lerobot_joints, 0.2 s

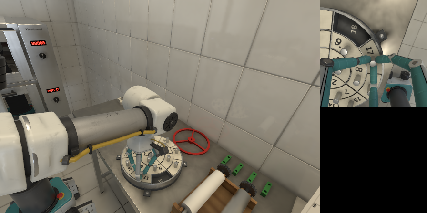R joints 75 114 -86 107 -86 77 19, 259 -578 55, 1 2 -100, -90 45 0, 9, tips 0 -13 198, 9 5 199, -8 5 199. Torso joints 370. Base. Camera 6 -819 543, 70 50 -51, 61 -79 7
{"j1.pos": 75.3, "j2.pos": 114.0, "j3.pos": -86.5, "j4.pos": 107.0, "j5.pos": -86.4, "j6.pos": 76.8, "j7.pos": 19.1, "grip.pos": 5, "thumb_x.pos": 0.0, "thumb_y.pos": -12.5, "thumb_z.pos": 198.4, "index_x.pos": 8.9, "index_y.pos": 5.0, "index_z.pos": 198.6, "middle_x.pos": -8.2, "middle_y.pos": 4.8, "middle_z.pos": 199.2, "t1.pos": 369.9, "forward.pos": 0.0, "left.pos": 0.0, "turn_left.pos": 0.0}

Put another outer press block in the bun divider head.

{"j1.pos": 75.3, "j2.pos": 114.1, "j3.pos": -86.6, "j4.pos": 107.1, "j5.pos": -86.4, "j6.pos": 76.5, "j7.pos": 19.1, "grip.pos": 0, "thumb_x.pos": 0.0, "thumb_y.pos": -6.7, "thumb_z.pos": 197.5, "index_x.pos": 2.0, "index_y.pos": -0.2, "index_z.pos": 196.5, "middle_x.pos": 0.0, "middle_y.pos": -1.4, "middle_z.pos": 196.0, "t1.pos": 369.9, "forward.pos": 0.0, "left.pos": 0.1, "turn_left.pos": 0.0}
